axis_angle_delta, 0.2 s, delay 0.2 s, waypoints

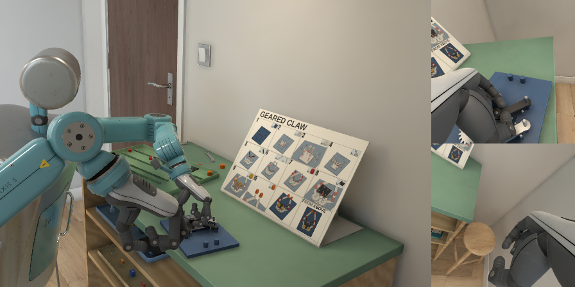R 490 -392 208, 0 0 -100, 99 15 0, 8, tips 18 30 107, 18 63 108, 6 43 74. L 527 31 26, -13 -40 -91, -97 23 4, 2, tips 17 -34 107, 18 -56 108, 6 -45 63. Base. Camera 576 -974 574, 0 95 -30, 100 1 5

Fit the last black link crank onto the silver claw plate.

right position: 0.0 0.0 0.0; rotation: -0.92 0.36 0.17 0.2; gripper: 0.9; thumb: 0.0 -0.1 0.0; index: 0.0 0.0 0.0; middle: 0.0 0.0 -0.1
left position: 0.0 0.0 -0.4; rotation: 0.96 -0.09 -0.25 0.6; gripper: 0.0; thumb: 0.1 -0.4 -0.3; index: 0.1 0.5 -0.2; middle: 0.0 -0.1 0.0
base: 0.0 0.0 0.0
